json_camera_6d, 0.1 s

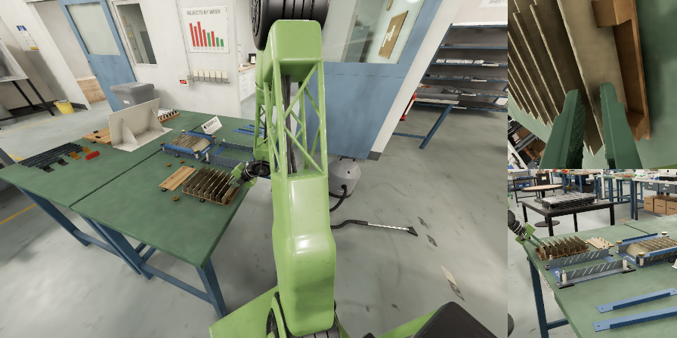R -113 83 848, -62 45 64, 70 69 19, 16. Base. Camera 628, 0 -80 -60
{"arm": {"position": [-0.113, 0.083, 0.848], "rotation": [0.354, -0.561, 0.748, 0.697, 0.692, 0.190], "gripper": 0.016}, "base": [0.000, 0.000, 0.000]}

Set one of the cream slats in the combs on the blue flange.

{"arm": {"position": [-0.114, 0.084, 0.848], "rotation": [0.355, -0.562, 0.748, 0.696, 0.692, 0.190], "gripper": 0.016}, "base": [0.000, 0.000, 0.000]}
